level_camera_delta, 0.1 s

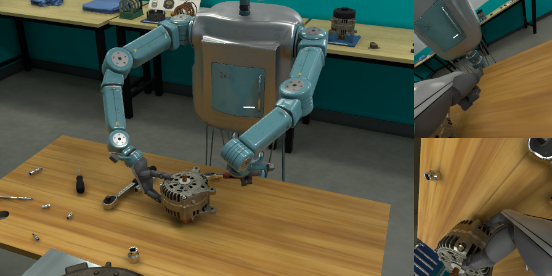R -129 864 1239, 88 1 -48, -2 100 -2, 81, tips 21 -1 125, 21 95 127, 3 94 125. L 117 861 1204, 15 99 -5, 0 -5 -100, 0, tips 55 -100 78, 24 -43 56, 5 -40 53. Base. Camera 958, -1 48 87, 100 1 0

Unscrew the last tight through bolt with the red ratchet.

R500502501502500497485t510555490i498471501m499482498 L500501500501500499500t500500500i500495499m500495499 B500500500
